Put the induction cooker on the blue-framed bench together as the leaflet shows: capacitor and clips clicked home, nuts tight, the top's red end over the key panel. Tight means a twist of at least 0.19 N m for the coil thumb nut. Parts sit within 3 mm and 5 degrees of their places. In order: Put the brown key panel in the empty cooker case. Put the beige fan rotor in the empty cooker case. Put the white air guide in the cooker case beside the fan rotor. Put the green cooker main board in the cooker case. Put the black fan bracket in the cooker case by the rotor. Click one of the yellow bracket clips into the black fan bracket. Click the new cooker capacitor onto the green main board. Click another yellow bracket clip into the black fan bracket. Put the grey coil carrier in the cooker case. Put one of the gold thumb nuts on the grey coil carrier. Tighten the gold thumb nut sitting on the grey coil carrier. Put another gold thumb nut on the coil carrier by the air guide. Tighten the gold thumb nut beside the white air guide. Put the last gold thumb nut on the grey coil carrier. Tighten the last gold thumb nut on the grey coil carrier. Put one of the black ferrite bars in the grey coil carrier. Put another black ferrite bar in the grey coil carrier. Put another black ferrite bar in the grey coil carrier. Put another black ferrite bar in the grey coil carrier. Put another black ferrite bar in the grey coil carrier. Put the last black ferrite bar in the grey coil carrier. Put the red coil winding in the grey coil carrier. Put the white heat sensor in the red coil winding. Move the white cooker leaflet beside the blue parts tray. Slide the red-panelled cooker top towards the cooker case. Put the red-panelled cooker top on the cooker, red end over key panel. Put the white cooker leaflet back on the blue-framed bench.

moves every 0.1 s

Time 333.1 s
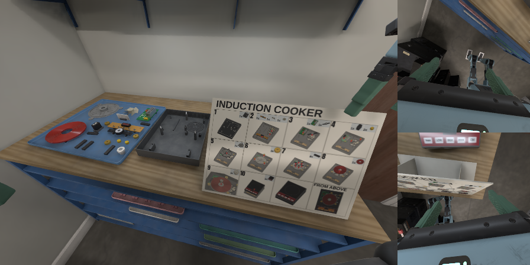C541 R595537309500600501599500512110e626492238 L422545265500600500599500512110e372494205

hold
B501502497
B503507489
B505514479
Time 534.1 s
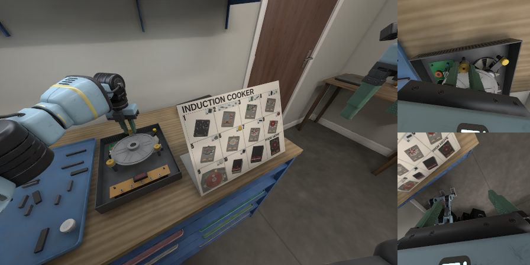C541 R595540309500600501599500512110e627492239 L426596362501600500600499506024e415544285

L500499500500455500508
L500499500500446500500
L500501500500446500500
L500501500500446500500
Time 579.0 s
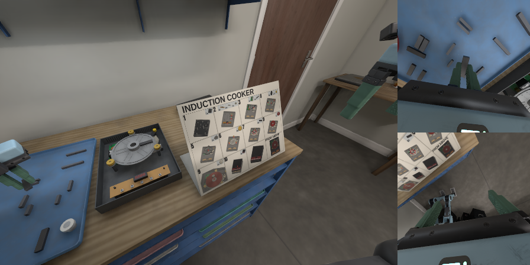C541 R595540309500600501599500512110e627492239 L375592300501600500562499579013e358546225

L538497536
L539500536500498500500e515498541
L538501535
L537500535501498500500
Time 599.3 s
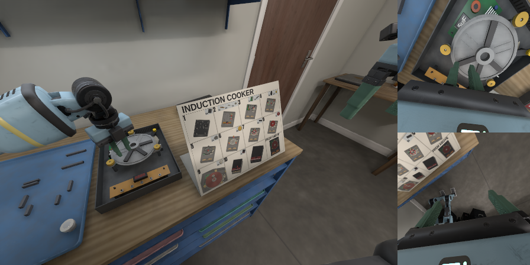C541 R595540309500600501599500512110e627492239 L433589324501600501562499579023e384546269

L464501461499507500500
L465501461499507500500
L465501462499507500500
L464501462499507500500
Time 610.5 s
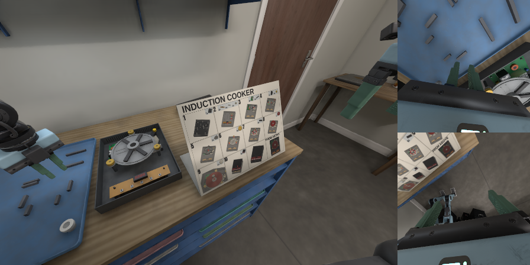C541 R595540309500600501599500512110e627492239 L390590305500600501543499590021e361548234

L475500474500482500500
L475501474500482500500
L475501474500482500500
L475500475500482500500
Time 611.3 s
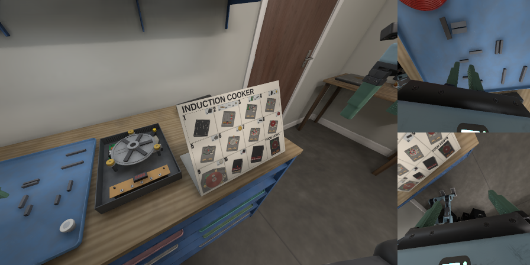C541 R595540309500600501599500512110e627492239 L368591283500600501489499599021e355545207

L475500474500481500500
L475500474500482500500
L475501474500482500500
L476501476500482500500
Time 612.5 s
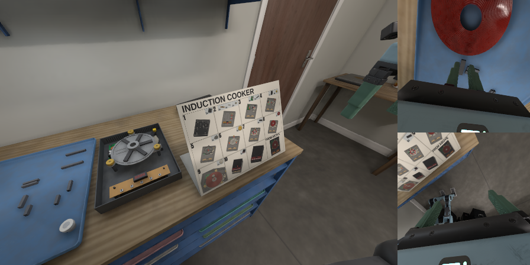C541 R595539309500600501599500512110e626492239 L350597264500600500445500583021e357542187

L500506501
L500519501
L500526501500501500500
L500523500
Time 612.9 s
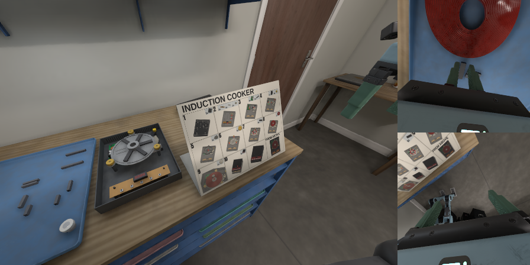C541 R595539309500600501599500512110e626492239 L350604265500600500445500583021e357542188

L500515500
L500507500
hold
hold
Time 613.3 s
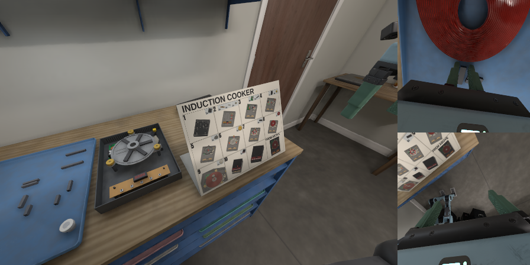C541 R595539309500600501599500512110e626492239 L350608265500600500445500584021e357542188

L500500500501500500479
hold
hold
hold
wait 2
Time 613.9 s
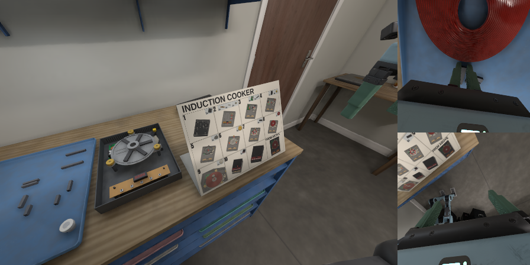C541 R595539309500600501599500512110e626492239 L350608265500600501445499584013e357542188

L500487500
L500473501
L503462503
L508459507
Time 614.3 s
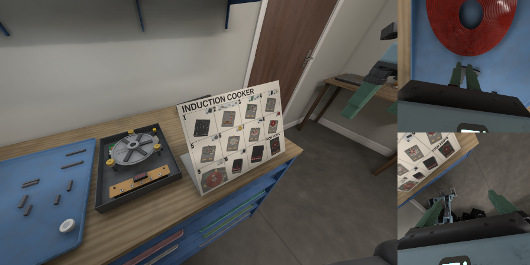C541 R595539309500600501599500512110e626492239 L350598265500600501445499584013e357541188

L519471519500501500500
L530488531500502499500
L536498537
L537500537500502500500
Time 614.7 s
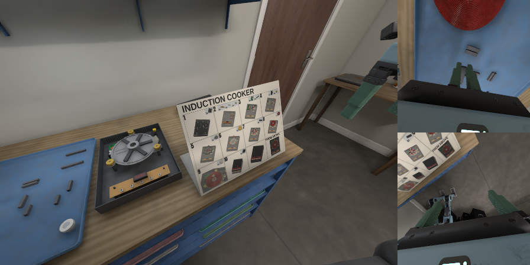C541 R595539309500600501599500512110e626492239 L362590276501600501447499585013e356543199

L538500537500502500500
L538500537500502500500e500503544
L537501537500502500500e504502544
L536500537501502500500
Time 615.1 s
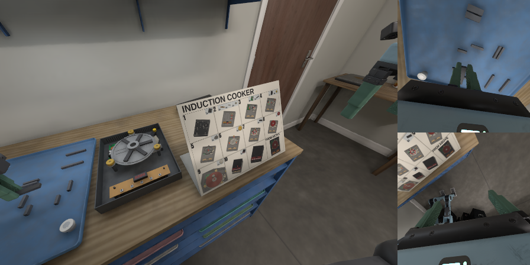C541 R595539309500600501599500512110e626492239 L378590292501600501450499586013e356545218

L537502536
L537500536500502500500
L537500536
L538500537500502500500
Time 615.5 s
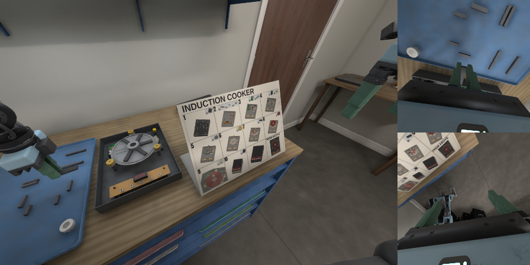C541 R595539309500600501599500512110e626492239 L394590307501600500452500588013e362547238

L537500536501502499500
L537500536501502499500
L536500535500502500500
L534501533
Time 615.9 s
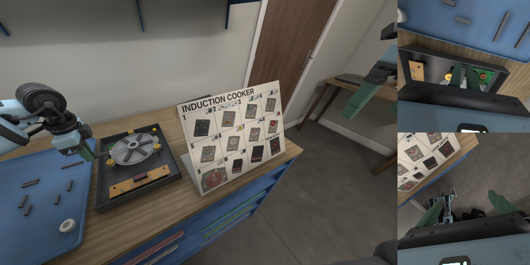C541 R595539309500600501599500512110e626492239 L410590323501600500454501589013e373548256

L528500528501501500500
L522500521501502500500
L512500511
hold
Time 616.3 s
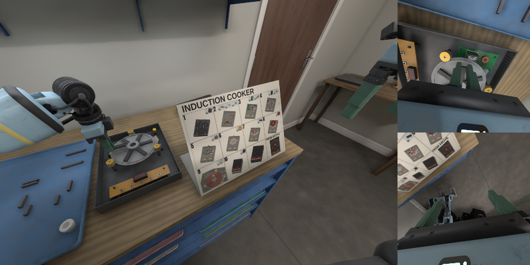C541 R595539309500600501599500512110e626492239 L420591332501600500456500590013e381548266

hold
hold
hold
L500502500
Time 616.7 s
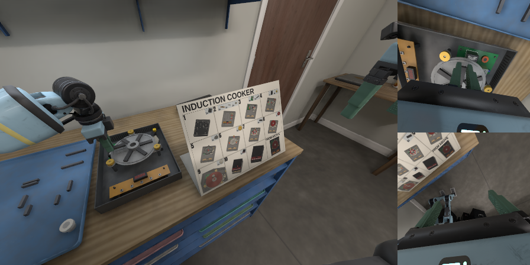C541 R595539309500600501599500512110e626492239 L420591332501600501456500590013e381548265

L499504499
L499505499
L499505500
L500506501
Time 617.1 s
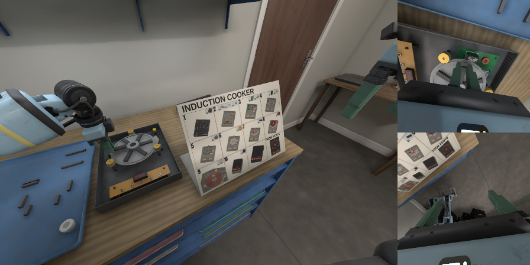C541 R595539309500600501599500512110e627492239 L419593332501600501456500590013e381549265

L501506501
L502506500
L501505500
L500506500
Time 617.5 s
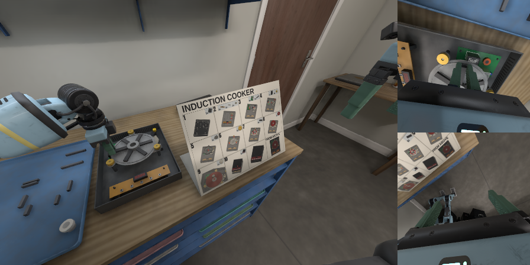C541 R595539309500600501599500512110e626492239 L420595332501600501456500590013e381550265

L500506500
L500504500
hold
hold
L500502500500500500510
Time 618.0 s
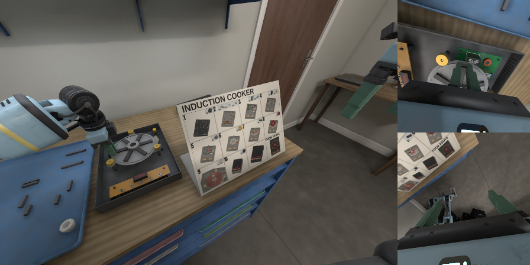C541 R595539309500600501599500512110e626492239 L420596332501600501456500590013e381551265

L500502500500500500508
hold
hold
L499497500e499495499
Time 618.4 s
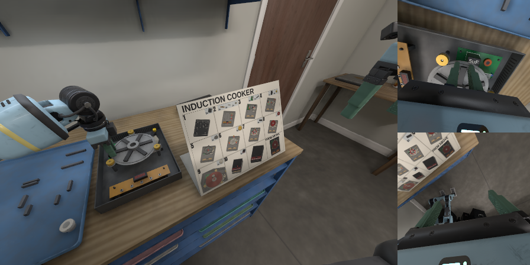C541 R595539309500600501599500512110e626492239 L420596332501600500456500590021e381551265

L496484497
L489475492
L475482481
L463493472500500500540
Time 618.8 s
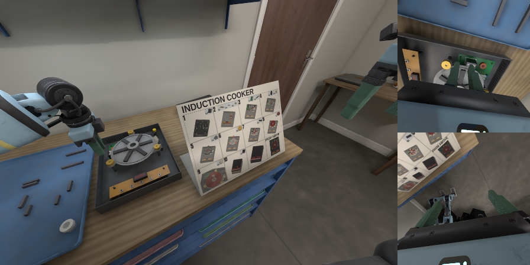C541 R595540309500600501599500512110e626492239 L412589326501600501456499590021e376547261

L458500468499500500540
L458501468499500500540
L458500468500500500531
L458500467
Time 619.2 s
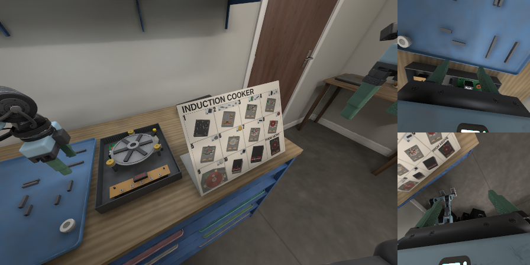C541 R595540309500600501599500512110e627492239 L394590312501600501456499590069e365548244

L457501467
L457501467
L458501467
L458501467
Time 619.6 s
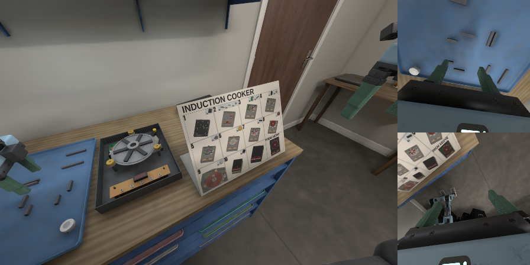C541 R595540309500600501599500512110e627492239 L375590298501600501456499590069e358547226

L458501468
L457501468499501500500
L457501467
L458501467
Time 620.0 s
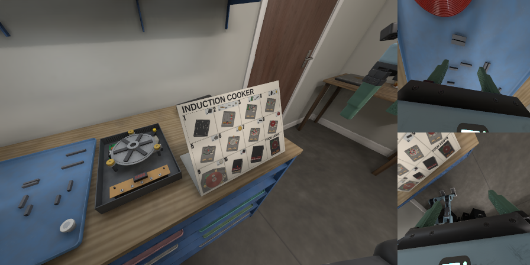C541 R595540309500600501599500512110e627492239 L357591284501600501457500590069e356545209

L458501467
L458501467
L457501467
L458502467e502498478
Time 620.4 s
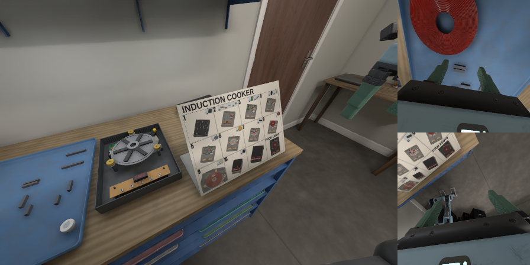C541 R595540309500600501599500512110e627492239 L338591271501600501457500590069e356543197

L459503468e502499482
L465506472e502500485
L478515483
L490520492
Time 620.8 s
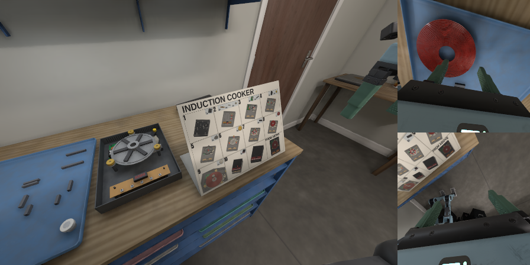C541 R595539309500600501599500512110e627492239 L326596261501600501457500590069e357542191

L497513498
hold
hold
L500500500
hold
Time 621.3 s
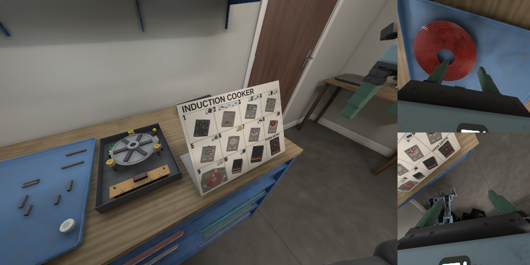C541 R595539309500600501599500512110e626492239 L325598261501600501457500590069e357542190

L500504500
L500513501500501500500
L499520502
L499519501
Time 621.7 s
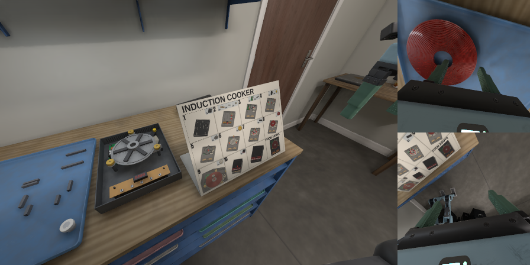C541 R595539309500600501599500512110e626492239 L325604261501600501458500591069e357543191

L500513500
L500506499
hold
L500500500
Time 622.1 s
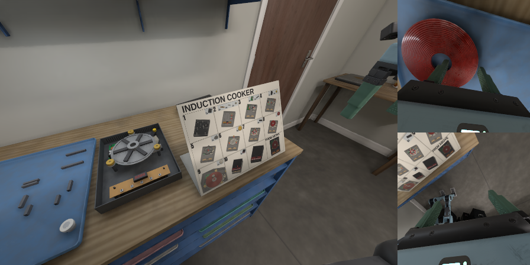C541 R595539309500600501599500512110e626492239 L325606261501600501458500591069e357543191

L500500500500500500460
L500500500500500500460
L500500500500500500460
L500500500500500500490
L500500500500500500490
L500500500500500500490
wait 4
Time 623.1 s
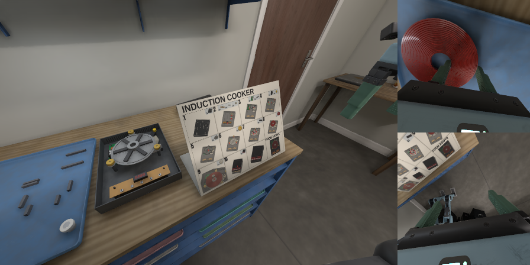C541 R595539309500600501599500512110e626492239 L325606261501600501458500591059e357543191

L500486500
L501472501
L508464507
L517465515
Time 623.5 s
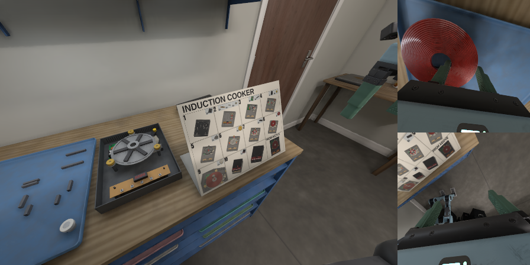C541 R595539309500600501599500512110e627492239 L326597262501600501458499591059e357542191

L528477525
L537491532
L540499536
L540500536
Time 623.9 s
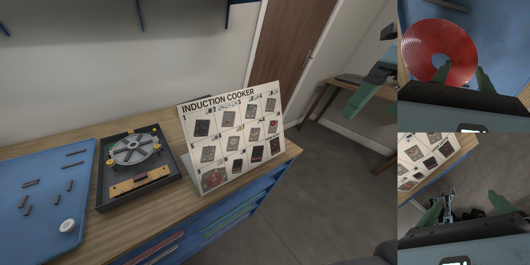C541 R595539309500600501599500512110e627492239 L340591274500600501458500591059e356543199

L541499536
L541499535500499499500
L541499535e501504536
L541500535e503502537
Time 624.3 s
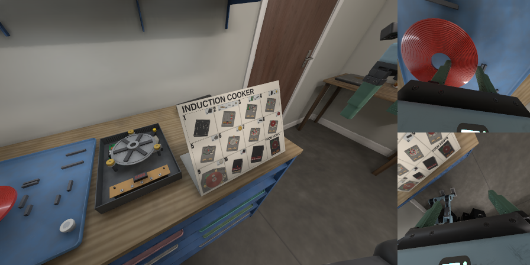C541 R595539309500600501599500512110e627492239 L358591290501600501457500590059e356546213

L540499536e505501538
L540499535
L541499535
L541499535
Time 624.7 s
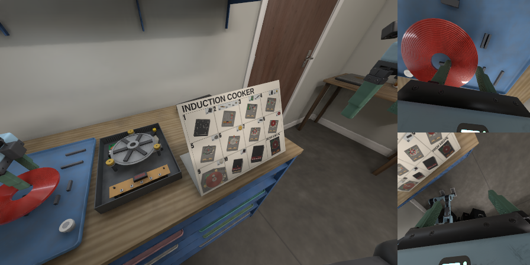C541 R595539309500600501599500512110e626492239 L376591305501600501457500590059e359546230

L541499535
L540499535
L541499535500500500500
L541499535
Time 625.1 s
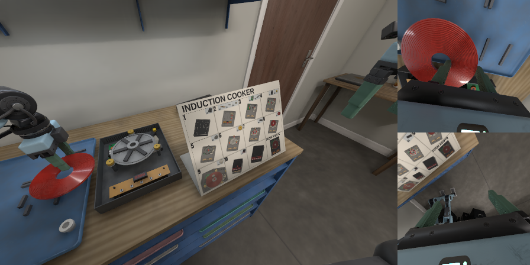C541 R595539309500600501599500512110e626492239 L394591320501600500457500590059e367548248

L541499535
L540499535
L540499535
L540499534500499500500
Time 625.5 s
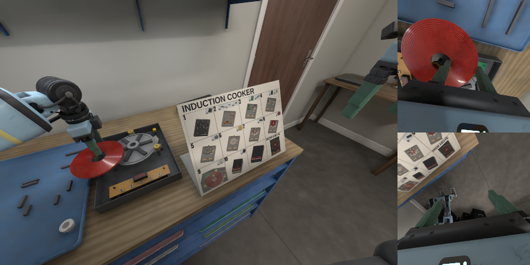C541 R595539309500600501599500512110e626492239 L411590335501600500456500590059e380548265

L540499533
L538499532
L532499527
L524499520
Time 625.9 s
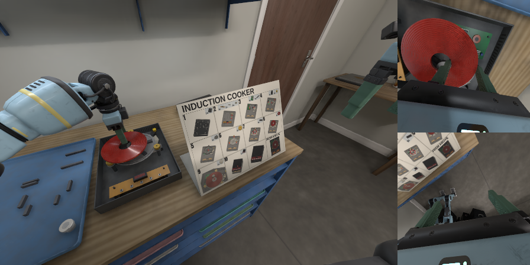C541 R595539309500600501599500512110e626492239 L428590348501600500456500590059e397547278

L512499511
hold
hold
hold
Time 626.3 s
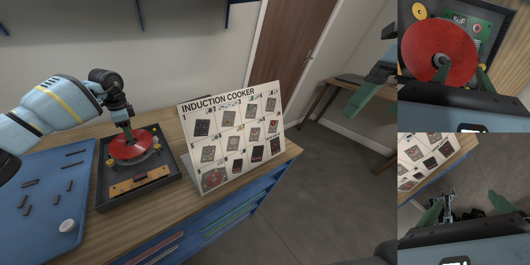C541 R595539309500600501599500512110e627492239 L431590351501600501456500590059e401546280

L501500499499500499500
L501500500
L501501500
L500503500
